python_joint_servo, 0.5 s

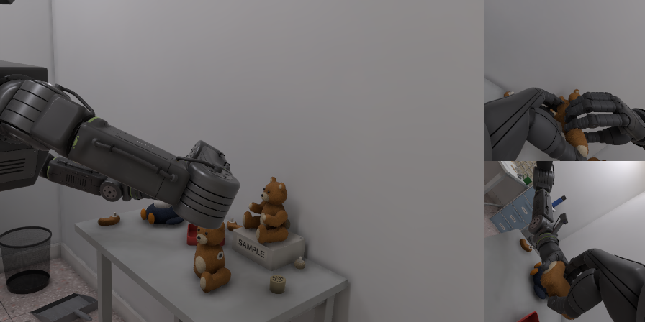R joints 52 54 -66 109 97 -34 -52, 500 -88 177, 32 32 -89, 10 93 36, 28, tips 15 17 104, 18 58 105, 4 57 105, -10 57 102, -23 54 92. L joints 41 29 -75 89 39 14 103, 506 -78 172, -13 -99 8, -99 13 2, 80, tips 12 5 105, 18 -88 105, 2 -87 105, -10 -80 102, -23 -78 91. Torso joints 750. Base. Camera -274 -940 562, 75 61 -25, 65 -76 6
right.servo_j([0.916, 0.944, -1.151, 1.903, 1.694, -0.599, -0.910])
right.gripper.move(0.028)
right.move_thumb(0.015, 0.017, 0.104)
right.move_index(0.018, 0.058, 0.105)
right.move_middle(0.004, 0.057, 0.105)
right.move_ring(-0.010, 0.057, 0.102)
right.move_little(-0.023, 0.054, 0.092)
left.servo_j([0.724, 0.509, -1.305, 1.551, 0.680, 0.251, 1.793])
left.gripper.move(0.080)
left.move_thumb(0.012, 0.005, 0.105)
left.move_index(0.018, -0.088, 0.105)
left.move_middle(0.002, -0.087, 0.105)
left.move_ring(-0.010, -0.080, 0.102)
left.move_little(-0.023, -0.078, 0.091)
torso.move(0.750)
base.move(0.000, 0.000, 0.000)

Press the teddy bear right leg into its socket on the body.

right.servo_j([0.916, 0.942, -1.150, 1.903, 1.698, -0.602, -0.918])
right.gripper.move(0.044)
right.move_thumb(0.014, 0.008, 0.104)
right.move_index(0.017, 0.069, 0.105)
right.move_middle(0.004, 0.067, 0.105)
right.move_ring(-0.010, 0.068, 0.102)
right.move_little(-0.023, 0.066, 0.092)
left.servo_j([0.731, 0.508, -1.312, 1.549, 0.681, 0.252, 1.800])
left.gripper.move(0.065)
left.move_thumb(0.015, -0.041, 0.102)
left.move_index(0.017, -0.058, 0.107)
left.move_middle(0.003, -0.067, 0.104)
left.move_little(-0.024, -0.080, 0.089)
